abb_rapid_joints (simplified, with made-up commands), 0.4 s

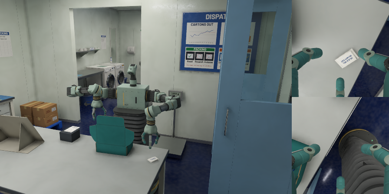R joints 102 49 -81 127 -116 123 43, 375 -208 980, 0 0 -100, -100 9 0, 86, tips 0 -51 146, 44 26 146, -44 26 146. L joints 100 39 -101 74 -114 106 131, 587 291 903, -1 -1 -100, -65 76 0, 75, tips 0 46 146, 40 -23 146, -39 -23 146. Torso joints 281. Base. Camera 1946 566 1619, -94 -22 -26, -23 97 1
T_ROB_R: MoveAbsJ [101.7,48.8,-80.8,127.3,-115.9,123.4,42.5], v10, fine, tool0;
T_ROB_R: g_MoveTo 85.7;
T_ROB_R: Set_thumb [0.0,-50.5,146.2];
T_ROB_R: Set_index [43.9,25.9,146.4];
T_ROB_R: Set_middle [-43.9,25.9,146.5];
T_ROB_L: MoveAbsJ [99.8,39.1,-101.3,74.4,-114.3,105.8,131.4], v10, fine, tool0;
T_ROB_L: g_MoveTo 75.4;
T_ROB_L: Set_thumb [0.0,45.7,146.1];
T_ROB_L: Set_index [39.9,-22.7,146.2];
T_ROB_L: Set_middle [-39.2,-23.1,146.1];
Set_torso [281.3];
Set_base [0.0,0.0,0.0];

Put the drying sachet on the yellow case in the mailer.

T_ROB_R: MoveAbsJ [101.7,48.8,-80.8,127.4,-115.8,123.4,42.6], v10, fine, tool0;
T_ROB_R: g_MoveTo 85.9;
T_ROB_R: Set_thumb [0.0,-50.4,146.2];
T_ROB_R: Set_index [44.2,26.6,146.3];
T_ROB_R: Set_middle [-43.7,25.7,146.5];
T_ROB_L: MoveAbsJ [97.0,35.8,-101.9,59.0,-113.8,104.3,126.7], v200, fine, tool0;
T_ROB_L: g_MoveTo 75.6;
T_ROB_L: Set_thumb [0.0,45.9,146.2];
T_ROB_L: Set_index [40.2,-22.9,146.1];
T_ROB_L: Set_middle [-39.5,-23.3,146.1];
Set_base [0.0,-0.1,0.0];
